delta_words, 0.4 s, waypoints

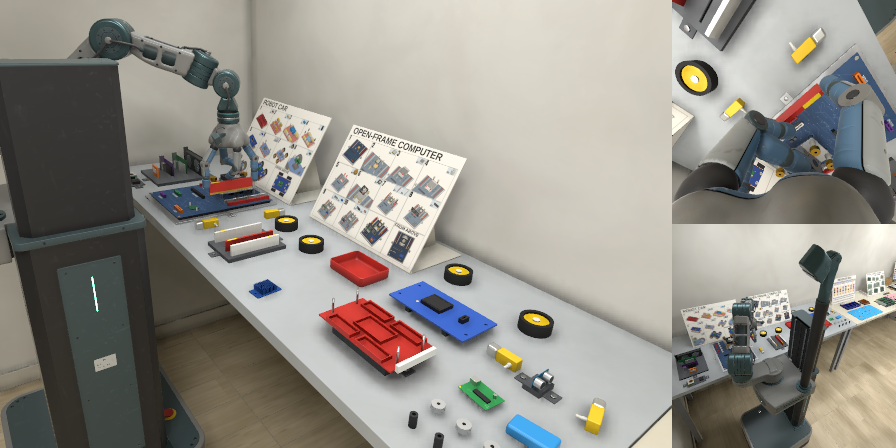R -277 441 1355, 1 100 -1, -61 1 80, 0, tips 0 8 145, 73 0 161, 0 -22 98, -73 0 161. Base. Camera 558, 2 39 92, 100 -5 0

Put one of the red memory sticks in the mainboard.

R left 39 up 8 away 109 tipaway 0t500503498i481500501m500498501r519500501 B500500500
